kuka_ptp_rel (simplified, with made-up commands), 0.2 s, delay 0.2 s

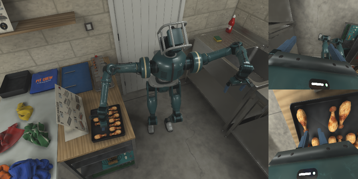R joints -40 125 -5 79 -59 49 71, 423 -601 900, 4 -19 -98, -98 -21 0, 31. L joints -1 111 16 110 115 -96 24, 352 411 1099, 0 0 -100, 0 -100 0, 110. Torso joints 377. Base. Camera 1070 -349 1998, -68 2 -73, 9 99 -6

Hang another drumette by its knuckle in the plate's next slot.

R: PTP_REL {A1 -2.44, A2 0.92, A3 1.64, A4 -1.86, A5 1.16, A6 0.19, A7 0.30}
